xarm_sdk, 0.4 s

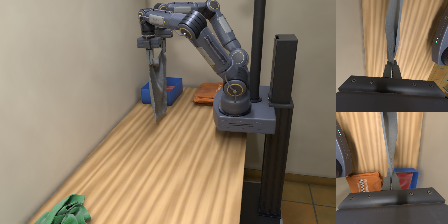R 489 -123 412, 0 0 -100, 100 0 0, 3. L 489 123 412, 0 0 -100, -100 0 0, 3. Base. Camera 15 1540 809, 25 -88 -41, -97 -25 -5
right.set_servo_cartesian([488.8, -123.3, 411.7, 179.9, -0.2, 90.0])
right.set_gripper_position(22)
left.set_servo_cartesian([488.7, 122.9, 412.1, -179.8, 0.1, -89.9])
left.set_gripper_position(22)
base.move(0.0, 0.0, 0.0)

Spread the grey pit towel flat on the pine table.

right.set_servo_cartesian([511.1, -114.1, 416.8, 176.4, 0.1, 89.4])
right.set_gripper_position(1)
left.set_servo_cartesian([514.1, 132.5, 405.8, -176.2, -0.1, -90.4])
left.set_gripper_position(2)
